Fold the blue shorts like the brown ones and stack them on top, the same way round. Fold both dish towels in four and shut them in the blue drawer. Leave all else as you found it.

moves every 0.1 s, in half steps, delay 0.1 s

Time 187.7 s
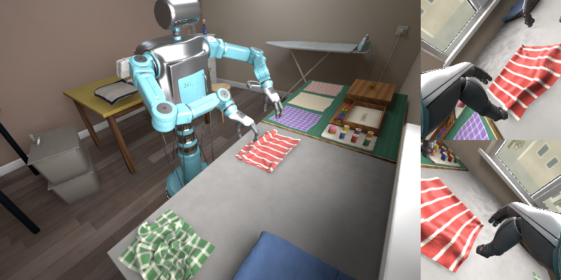C536 R536635438513599489579483441062t515509624i521586625m504587625e452588412 L576631488502600496450504587082t515501624i521404625m504404625e568580585

R480492482496500496500t500504500i500496500m500495500e476488484 L500484512500510500500t500501500i500501500m500501500
R486496488t500505500i500496500m500498500e484490488 L500490508t500501500
R492498492t501517498i500488499m500494499 L500494504500504502500
Rt500501500i500499500m500499500 L500498500500502502500
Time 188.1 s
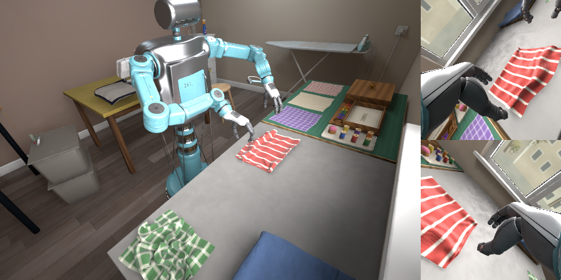C536 R532632434516598487579479442052t515514624i521580625m504581625e446586409 L576627491502600496457505590081t515501624i521406625m504405625e568578588

Rt500497500m500499500
hold
hold
Ri500501500 B499498500
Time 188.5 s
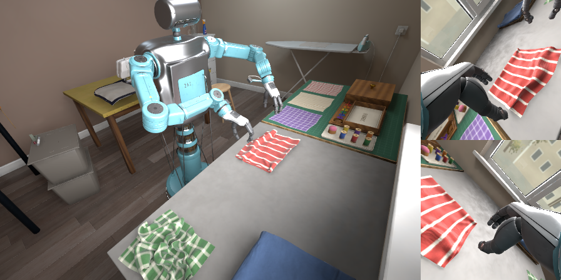C536 R531632434516598487579479442048t515516624i521578625m504579625e446586409 L576627491501600496457504590081t515501624i521406625m504405625e568577588

B495494500
L498500500 B488487500
B480479500
B473471500
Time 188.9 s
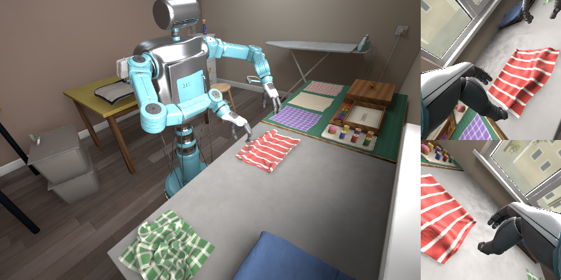C536 R528633433516598487579480442049t515515624i521579625m504579625e442586408 L573628490501600496457504590081t515501624i521406625m504405625e564577587

B467465500
B462461500
B459457500
B456454500
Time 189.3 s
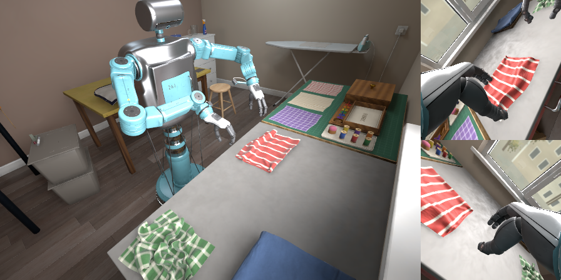C536 R508632430516598487579480442049t515515624i521579625m504579625e422586406 L552627488501600496457504590081t515501624i521406625m504405625e544577585

B455452501
B455452501
B456454500
B459456500
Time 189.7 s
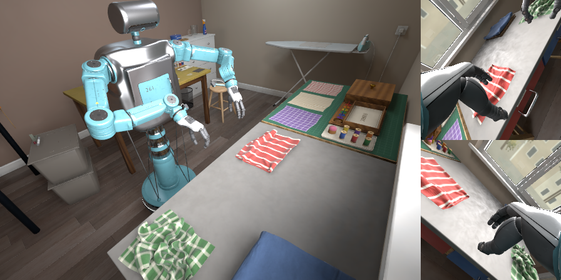C536 R479632427516598487579479442049t515515624i521579625m504579625e394586402 L523627485501600496457504590081t515501624i521406625m504405625e515577582

B462460500
B467465500
B472471500
B479477500
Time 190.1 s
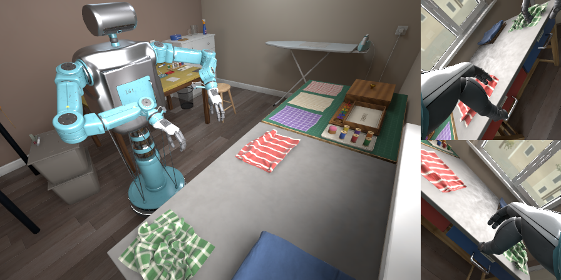C536 R454632424516598487579479442049t515515624i521579625m504579625e369586399 L499627481501600496457504590081t515501624i521406625m504405625e491577579

B485485500
B493492500
hold
hold
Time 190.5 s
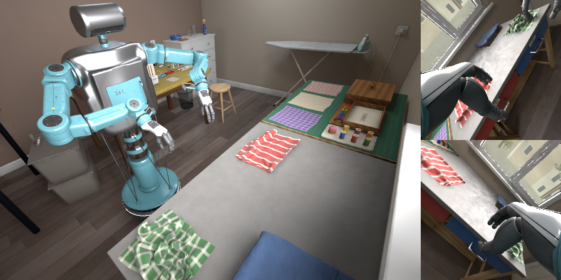C536 R444632423516598487579479442049t515515624i521579625m504579625e359586398 L488627480502600496457504590081t515501624i521406625m504405625e480577577

hold
hold
hold
hold
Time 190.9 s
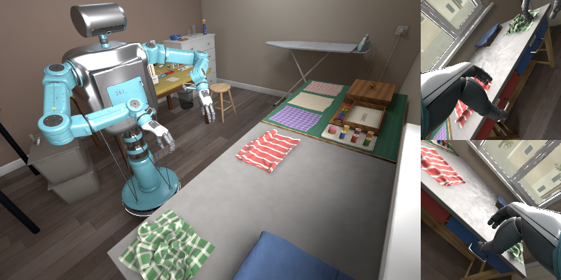C536 R445632423516598487579479442049t515515624i521579625m504579625e359586398 L489627480501600496457504590081t515501624i521406625m504405625e481577577

R500502500
R496508496498500498500
R490518492496500496500t500501500
R480534484494500492500i500499500m500499500
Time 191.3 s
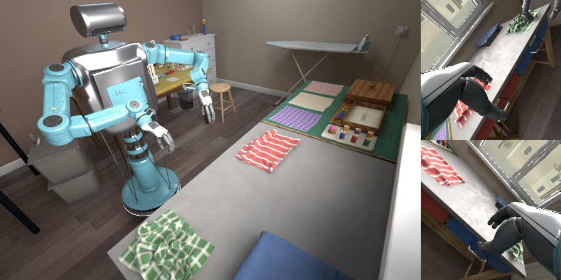C536 R444633422517598486579478442049t515515624i521579625m504579625e359586398 L489627480501600496457504590081t515501624i521406625m504405625e481577577

R474552478492502486500i500498500m500498500
R466570470488502480500t500505500i500497500
R462582464484502478500t500502500i500498500e444542508
R462588462482502476500t500506500i500496500m500498500e448542512
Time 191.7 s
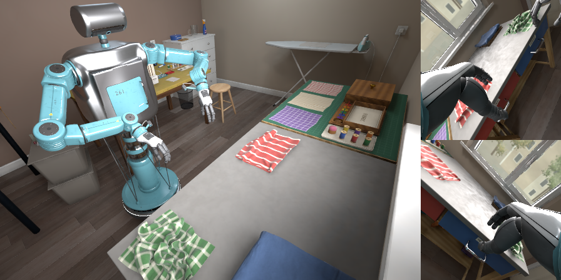C536 R438646416527594478575465443045t515517624i521577625m504578625e350592398 L489627480501600496457504590081t515501624i521406625m504405625e481577577

R464588464482502476500t501514498i500491499m500495499e456544518
R468588466484502476500t499500500i500499500m500500501e466546524
R474586462484502478500t500508498i500494499m500496499e478546530
R488584456484502480500t499495501i500501501m500499501e498544534
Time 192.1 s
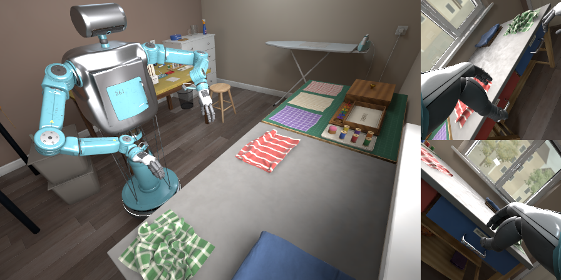C536 R432664408542584467566446448034t516525624i521572625m504575625e341601401 L489627480501600496457504590081t515501624i521406625m504405625e481578577

R502580450484502480500t500502500i500498500m500499500e518544538
R514568450486502482500t501511498i500493499m500496500
R518554456488502486500t500499500i500499500m500499500
R514536468492502492500t500504500i500496500m500497500
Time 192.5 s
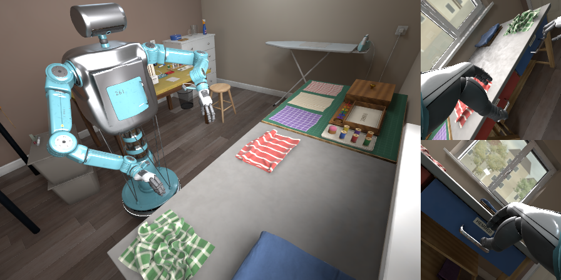C536 R433680397552574458557433454026t516529623i521567625m504572625e343611409 L489627480501600496457504590081t515501624i521406625m504405625e481577577

R510522480496500494500t499493502i500504501
R504510490498500498500
hold
Rt500498500
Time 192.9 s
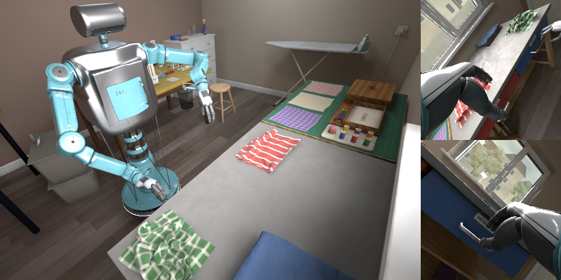C536 R435684394555571455555429456030t515525625i521570625m504571625e347614414 L489627480501600496457504590081t515501624i521406625m504405625e481577577

hold
R502500498
R504504496
R506506496
R504508496
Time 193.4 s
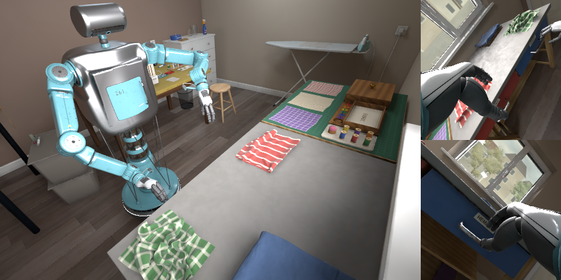C536 R435684393555571455555429455032t515524624i521570625m504570625e348614414 L489627480501600496457504590081t515501624i521406625m504405625e481577577

R504508494
R506508494
R508508496
R506508494
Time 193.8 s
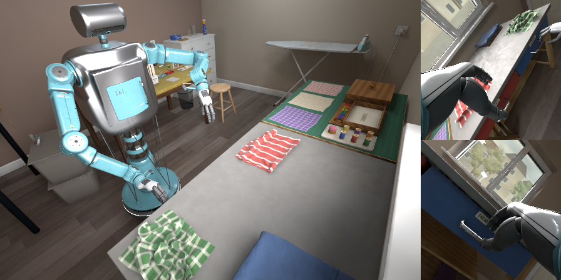C536 R437686392555571455555429455032t515524624i521570625m504570625e349615416 L489627480501600496457504590081t515501624i521406625m504405625e481577577

R506508494
R506508494
R506508494
R506508494
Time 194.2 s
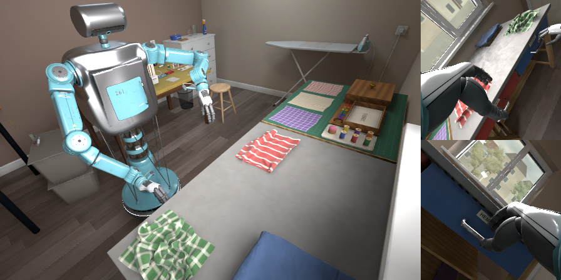C536 R438688391555571455555429455032t515524624i521570625m504570625e352616417 L489627480501600496457504590081t515501624i521406625m504405625e481577577

R506508496
R506508496
R506508494
R506508494
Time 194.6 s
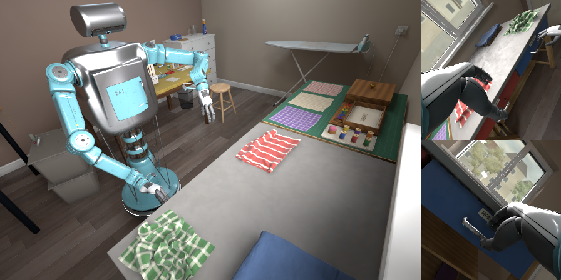C536 R439689390555571455555429455032t515524624i521570625m504570625e354617419 L489627480501600496457504590081t515501624i521406625m504405625e481577577

R508508494
R506508494
R506508494
R506508496
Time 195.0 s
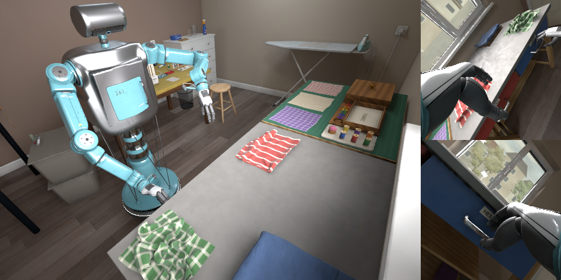C536 R441691388555571455555429455032t515524624i521570625m504570625e356618422 L489627480501600496457504590081t515501624i521406625m504405625e481577577

R506508494
R506508494
R506508494
R508508496
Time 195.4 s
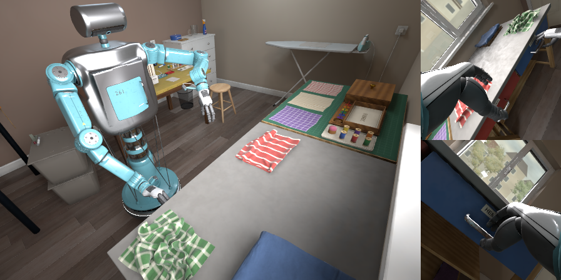C536 R442693387555571455555429455032t515524624i521570625m504570625e359619425 L489627480501600496457504590081t515501624i521406625m504405625e481577577

R506508494
R506508496
hold
hold
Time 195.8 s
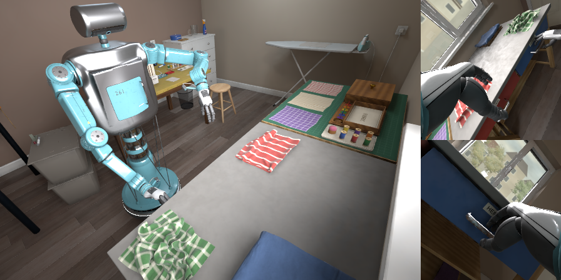C536 R443694386555571455555429456032t515524624i521570625m504570625e363620430 L489627480501600496457504590081t515501624i521406625m504405625e481577577

Rt500501500i500499500
Rt500506500i500495500m500495500
hold
Rt500505500i500494500m500495500
R500500498t500505500i500494500m500495500
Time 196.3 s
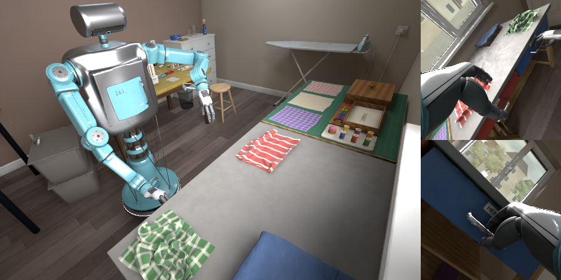C536 R443694386555571455555429455023t515528624i521566626m504566625e363620430 L489627480501600496457504590081t515501624i521406625m504405625e481577577

Rt500504500i500494500m500495500
Rt500504500i500494500m500495500
Rt500505500i500494500m500495500
Rt500505500i500494500m500495500
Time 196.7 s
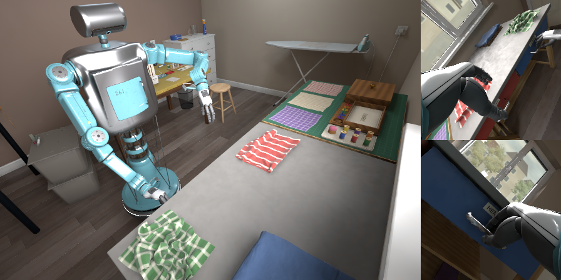C536 R443694386555571455555429455012t515533625i521559626m504561625e364620431 L489627480501600496457504590081t515501624i521406625m504405625e481577577

Rt500503500i500494500m500495500
Rt500499500i500494500m500495500
Rm500495500
Ri500498499m500495500
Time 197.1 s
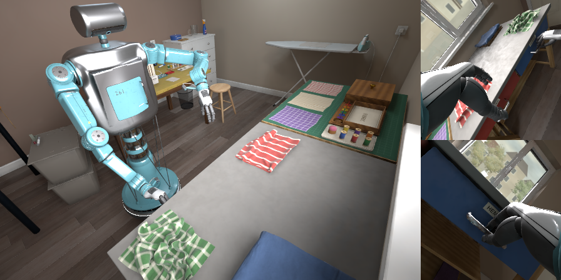C536 R443694386555571455555429455006t515534625i521554627m504555625e364620431 L489627480501600496457504590081t515501624i521406625m504405625e481577577

Rt501513496i499491496m500498498
Rt503529489i498482492m500494496
R498502502t505542478i498474485m501490493
Rt506543477i496473485
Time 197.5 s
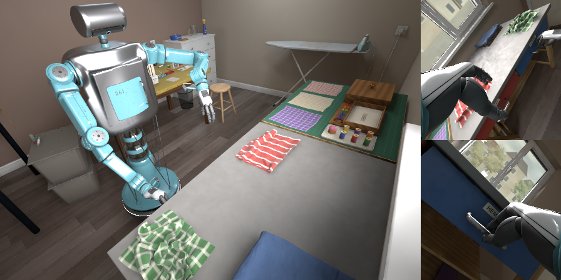C536 R443694386555571455555429455002t516534625i524551626m504552624e364620431 L489627480501600496457504590081t515501624i521406625m504405625e481577577

R498500504500500500500
Rt505539478m499490494
Ri497473484
hold
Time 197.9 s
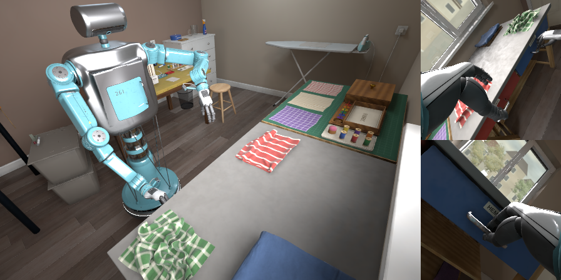C536 R443695386554571456555430455000t515538624i522551626m504551624e364620431 L489627480501600496457504590081t515501624i521406625m504405625e481577577

R498496502
R496496504
R492494506
R484494512
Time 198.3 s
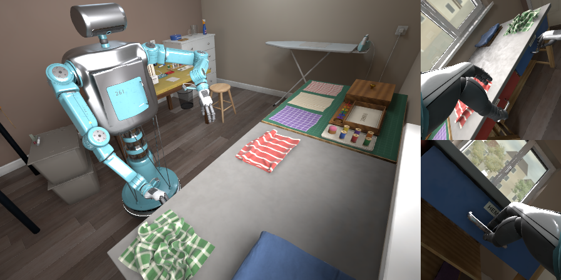C536 R443695386555571456555430455000t515538624i521551625m501551624e364620431 L489627480501600496457504590081t515501624i521406625m504405625e481577577

R476494518
R468494526
R460494532
R456494536
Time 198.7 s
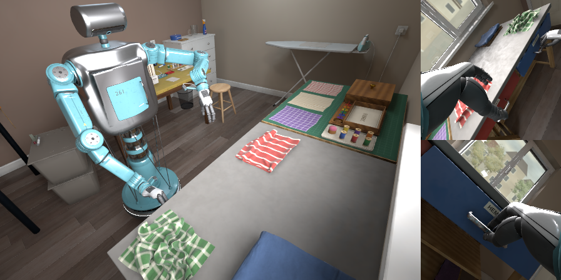C536 R439695390555571456555430455000t515538623i521551625m501551624e359620427 L489627480501600496457504590081t515501624i521406625m504405625e481577577

R452494538
R450494538
R450494538
R450494538
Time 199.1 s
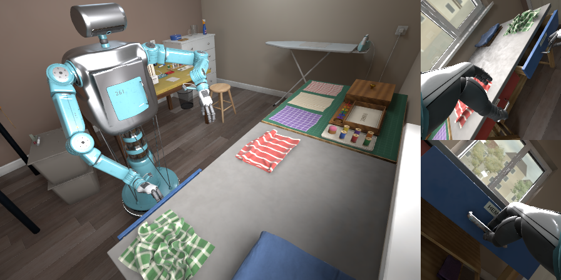C536 R431695397555571456555430455000t515539623i521552625m501551624e350621423 L489627480501600496457504590081t515501624i521406625m504405625e481577577

R450494538
R450494538
R450494538
R448494536
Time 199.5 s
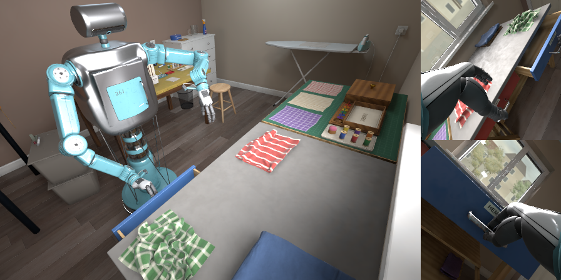C536 R422695404555571456555430455000t515539623i521552625m501551624e342621421 L489627480501600496457504590081t515501624i521406625m504405625e481577577

R450494536
R454494532
R460494528
R466494520
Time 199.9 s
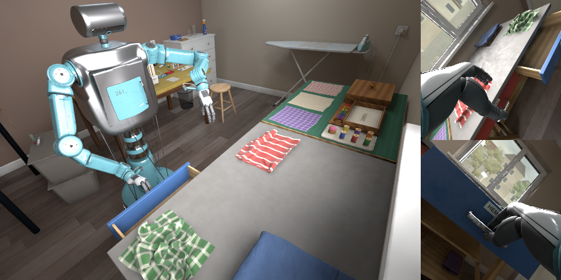C536 R414695410555571456555430455000t515539623i521552625m501551624e336622422 L489627480501600496457504590081t515501624i521406625m504405625e481577577

R474492514
R482492508
hold
hold
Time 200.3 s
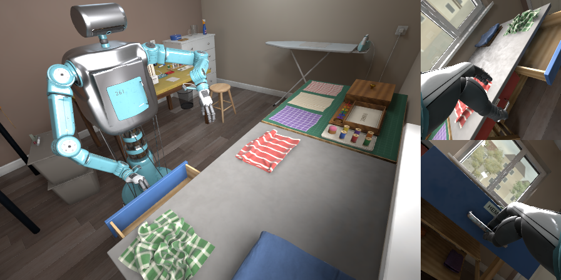C536 R412695413555571456555430455000t515539623i521552625m502551624e334622422 L489627480501600496457504590081t515501624i521406625m504405625e481577577

R488494502
R486494506
R482492508
R480492510
R480492510
R480492510
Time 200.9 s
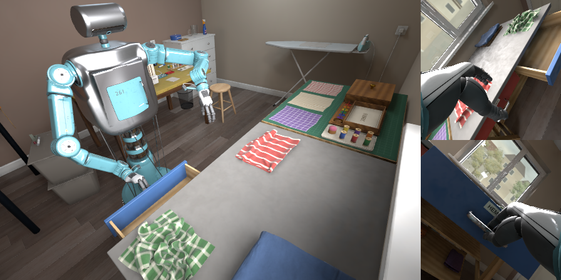C536 R410695414555571456555430455000t515539623i521552625m502551624e333622422 L489627480501600496457504590081t515501624i521406625m504405625e481577577

R480492510
R480492510
R480492510
R480494510
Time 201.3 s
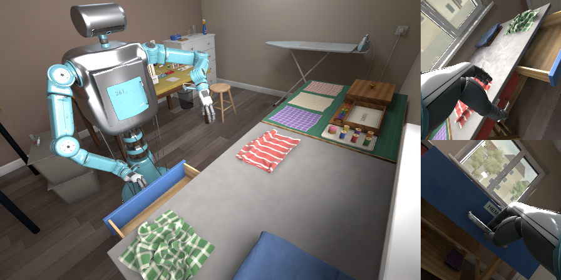C536 R409695415555571456555430455000t515539623i521552625m502551624e332622422 L489627480501600496457504590081t515501624i521406625m504405625e481577577

R480494510
R480492510
R480492510
R480494510
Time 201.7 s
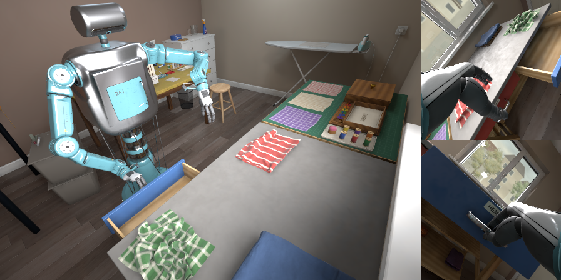C536 R407695417555571456555430455000t515539623i521552625m502551624e330623423 L489627480501600496457504590081t515501624i521406625m504405625e481577577

R480494510
R480492510
R480492512
R480494512
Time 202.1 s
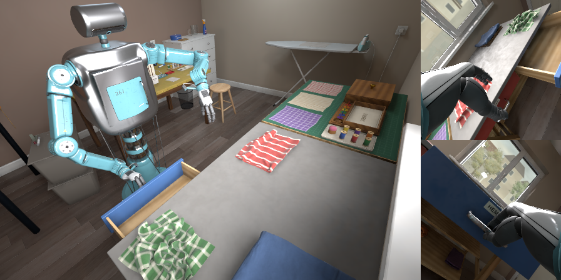C536 R405695418555571456555430455000t515539623i521552625m502551624e329623423 L489627480501600496457504590081t515501624i521406625m504405625e481577577

R480494512
R480492510
R480494510
R480494512
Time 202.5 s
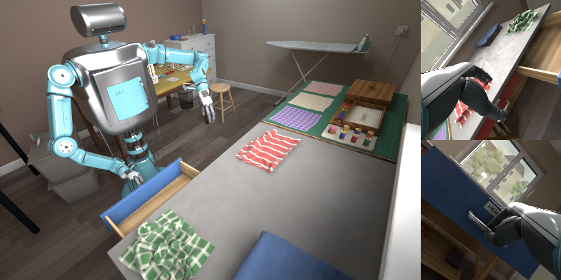C536 R403695420555571456555430455000t515539623i521552625m502551624e328623423 L489627480501600496457504590081t515501624i521406625m504405625e481577577

R480494512
R480494512
R480494512
R480494512
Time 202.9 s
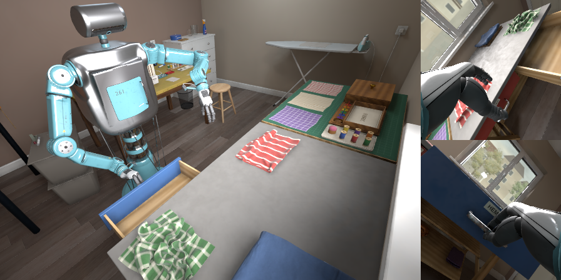C536 R401695422555571456555430455000t515539623i521552626m502551624e327623424 L489627480501600496457504590081t515501624i521406625m504405625e481577577

R480494512
R480494512
R480494512
R480494512e494496496
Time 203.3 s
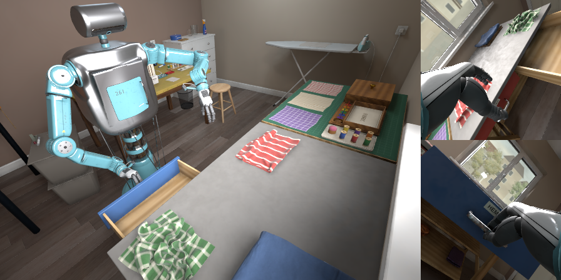C536 R399695423555571456555430455000t515539623i521552626m502551624e326623424 L489627480501600496457504590081t515501624i521406625m504405625e481577577

R480494512
R480494512
R480494512
R480494512
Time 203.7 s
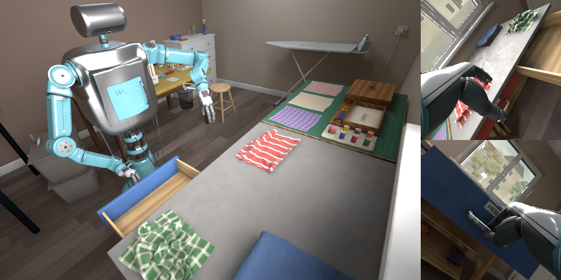C536 R397695425555571456555430455000t515539623i521552626m502551624e326623425 L489627480501600496457504590081t515501624i521406625m504405625e481577577

R480494512
R478494514
R478494514
R480494512
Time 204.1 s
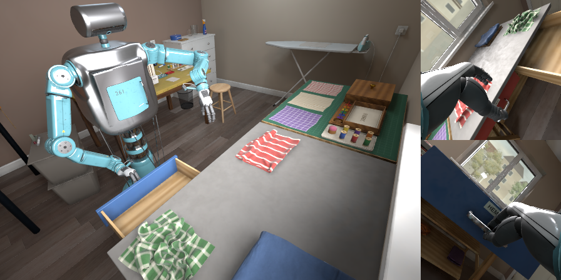C536 R395695427555571456555430455000t515539623i521552626m502551624e324623425 L489627480501600496457504590081t515501624i521406625m504405625e481577577

R482494512
R480494512
R480494512
R480494514
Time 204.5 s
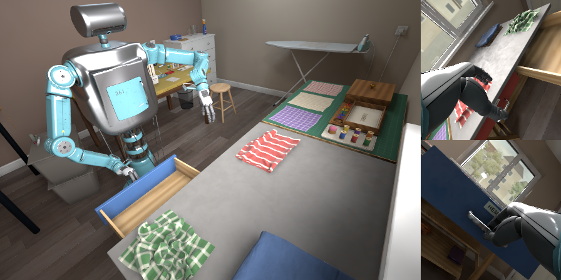C536 R394695428555571456555430455000t515539623i521552626m502551624e323624426 L489627480501600496457504590081t515501624i521406625m504405625e481577577

R480494514
R480494514
R480494512
R480494512
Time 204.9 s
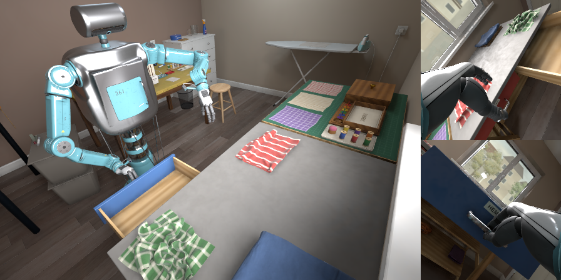C536 R392695430555571455555429455000t515539623i521552626m502551624e322624426 L489627480501600496457504590081t515501624i521406625m504405625e481577577

R480494514
R480494514
R480494514
R480494514
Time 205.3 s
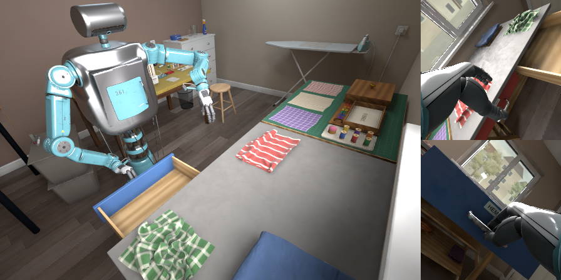C536 R390695431555571455555429455000t515539623i521552626m502551624e321624427 L489627480501600496457504590081t515501624i521406625m504405625e481577577

R480494514
R480494514
R480494512
R482494512
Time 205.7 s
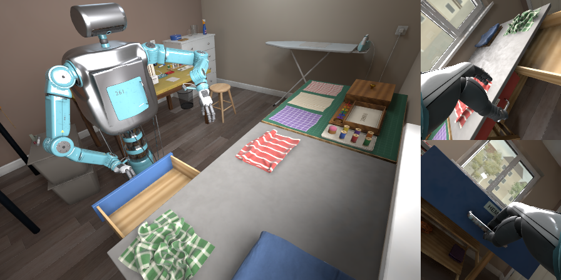C536 R388695433555571455555429455000t515539623i521552626m502551624e320624428 L489627480501600496457504590081t515501624i521406625m504405625e481577577

R482494512
R482494512
hold
hold
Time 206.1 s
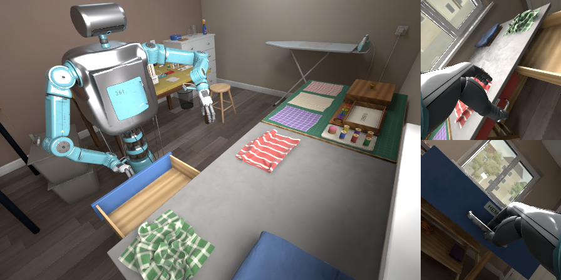C536 R386695434555571455555429455000t515539623i521552626m502551624e319624428 L489627480501600496457504590081t515501624i521406625m504405625e481577577

hold
R488492506t503522491i499484493m502494497
Rt500502500i500498500m500499500
R488492506t500499500i500501500m500501500
Rt500499499i501500499m500501499
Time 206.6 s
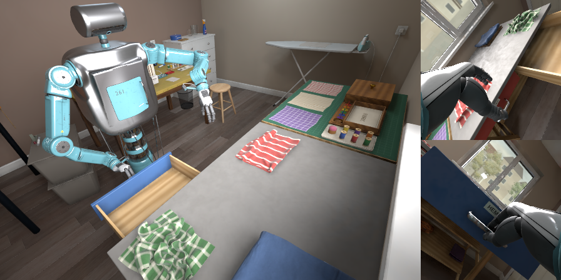C536 R386695435555571456555429455001t515538624i520555627m501553625e319624428 L489627480501600496457504590081t515501624i521406625m504405625e481577577

Rt500499499i500500499m500501498
Rt500499499i500500499m500500498
Rt500493500i500508499m500507498
Rt500486501i500515498m501513499
